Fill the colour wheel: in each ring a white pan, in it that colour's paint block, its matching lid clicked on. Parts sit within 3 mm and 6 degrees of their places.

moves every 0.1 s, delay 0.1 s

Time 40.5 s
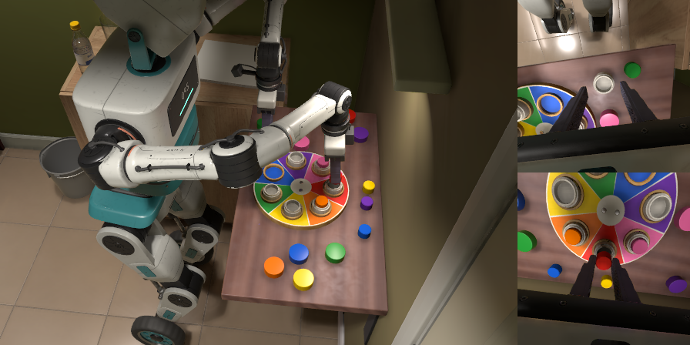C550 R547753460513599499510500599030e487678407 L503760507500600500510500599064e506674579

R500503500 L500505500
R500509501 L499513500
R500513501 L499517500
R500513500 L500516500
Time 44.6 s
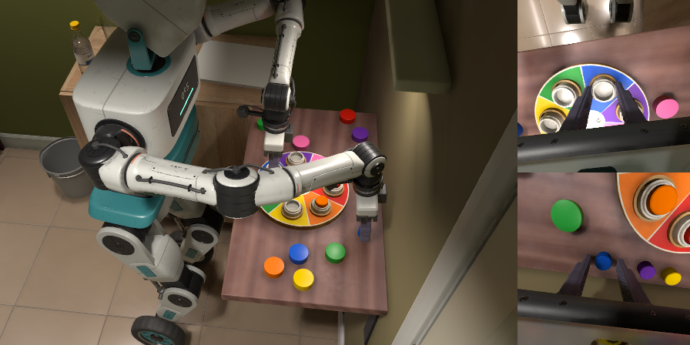C550 R564768427513599499510500599049e487690398 L507765474500600500510500599045e515675545

R500500500500500500475 L500500500500500500512
hold
hold
hold
hold
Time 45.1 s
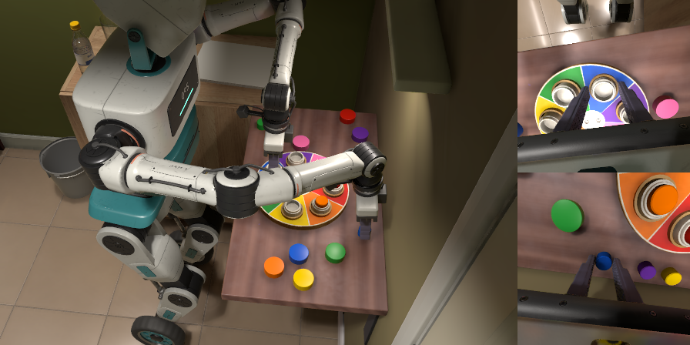C550 R564768427513599499510500599030e487690398 L507765474500600500510500599057e515675545

hold
R500500500500500500492 L501498500
L503488501500501499500
L508478502499501498500e494485507
L520472505499502497500e494486512
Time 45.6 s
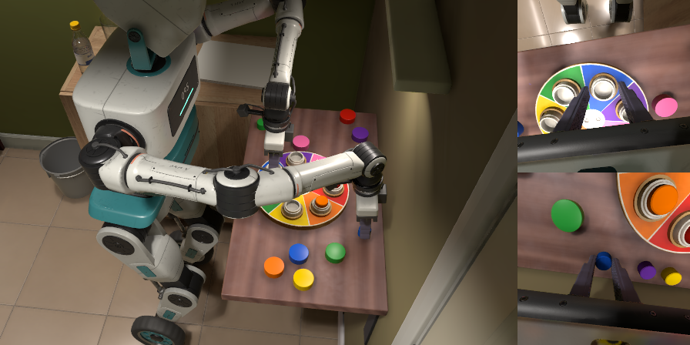C550 R564768427513599499510500599030e487690398 L509760474501600500511500599057e514672546

R500498501 L532471507499503496488e495491515
R498489503 L541476509499503496500e497496515
R494478505 L546482511500503495500e498499513
R486472511 L549488512500503495500e500502511
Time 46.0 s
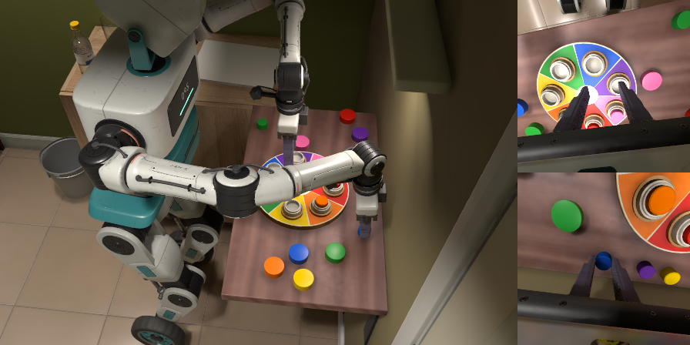C550 R563763428513599499510500599030e486687398 L526749478507600498516501599045e513670553

R478472519 L551492511499503495500e501504509
R471475524 L551496511499503495500
R466480527 L551499511499503494500
R464485529 L551502511499503494500
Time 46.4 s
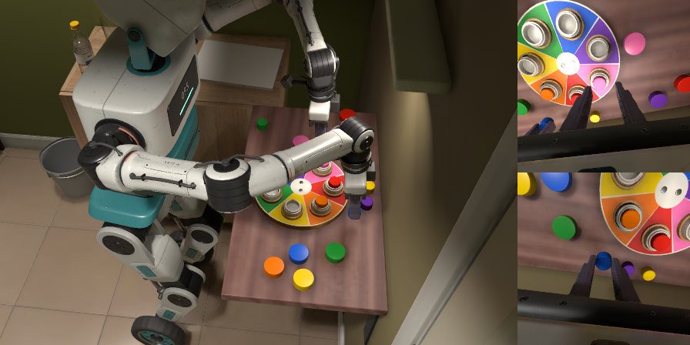C550 R553753437514599499510500599030e482678394 L545747482513599497520501598045e514673556

R463489530 L551504511499503494500
R463493531 L548508511500503495500e503509498
R463494531 L542510510500503495500
R462496531e497486508 L530512506499503495500
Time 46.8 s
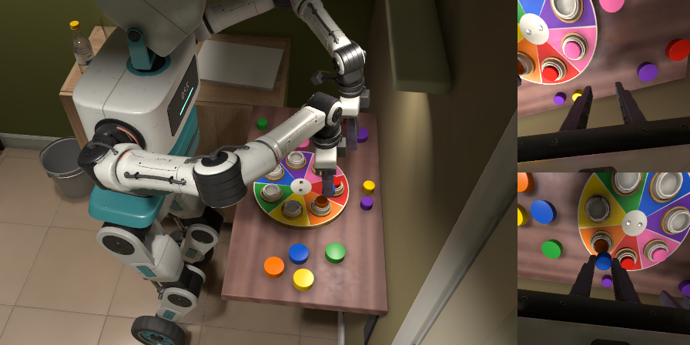C550 R537748450514599498510500599030e479672394 L567749487520598495525500597045e516678555

R462499532 L518513503499502496500
R462501532500500501500 L509508502
R463503530
R465506528
